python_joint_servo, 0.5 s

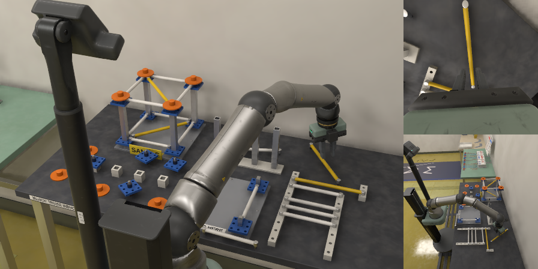R joints 15 59 -13 54 8 63 -58, 702 -268 78, 7 -11 -99, 55 -83 13, 24. Torso joints 530. Base. Camera -717 -370 1032, 78 31 -54, 35 -93 -2
arm.servo_j([0.263, 1.025, -0.223, 0.935, 0.131, 1.093, -1.010])
arm.gripper.move(0.024)
torso.move(0.530)
base.move(0.000, 0.000, 0.000)

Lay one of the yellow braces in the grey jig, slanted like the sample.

arm.servo_j([0.264, 1.105, -0.241, 0.923, 0.164, 1.027, -1.035])
